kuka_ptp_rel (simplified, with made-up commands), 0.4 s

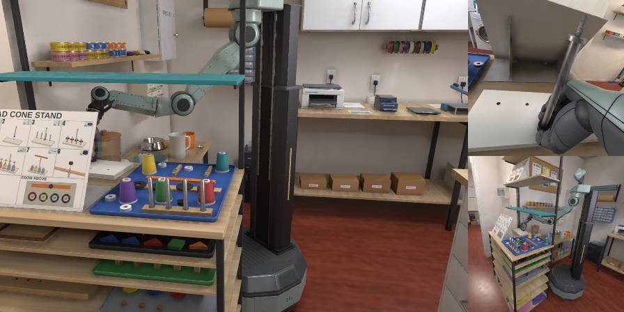R joints 21 39 64 37 -83 -27, 755 -93 903, -10 36 -93, 97 26 0, 20, tips 19 37 149, 31 75 150, 8 77 150, -13 49 80. Torso joints 647. Base. Camera 1096 1293 1327, -57 -76 -31, -80 60 0

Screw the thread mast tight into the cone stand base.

PTP_REL {A1 -3.92, A2 -10.38, A3 18.01, A4 -16.62, A5 7.74, A6 31.03}
GRIP(1.8)
SET_thumb({thumb_x 1.7, thumb_y 13.2, thumb_z -4.1})
SET_index({index_x -1.0, index_y -7.6, index_z -2.7})
SET_middle({middle_x -0.5, middle_y -6.5, middle_z -2.9})
SET_ring({ring_x 0.0, ring_y -0.1, ring_z -5.1})
